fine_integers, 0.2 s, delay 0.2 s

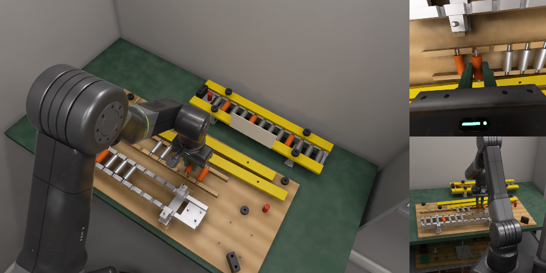R 390 -397 58, 0 0 -100, 74 67 0, 18. Base. Camera -32 -258 905, 51 -21 -84, -28 -96 6
39007,-39654,5832,12754,28675,19,1809,0,0,0

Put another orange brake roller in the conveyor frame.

38758,-32483,10241,12761,28681,23,10,-8,5,0
